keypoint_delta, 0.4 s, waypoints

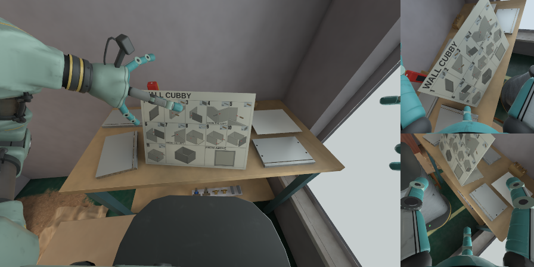R 380 187 175, -63 61 47, 75 32 58, 142, tips 0 -82 147, 71 41 147, -71 41 147. L -117 189 330, 62 58 53, 71 -13 -69, 142, tips 0 109 127, 95 -55 129, -95 -55 129. Base. Head 1 45. Camera 1299, 0 71 71, 100 0 0

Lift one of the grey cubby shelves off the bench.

R500500500500500500500500500 L488508491489519501493487509t500494505i495503504m505503504
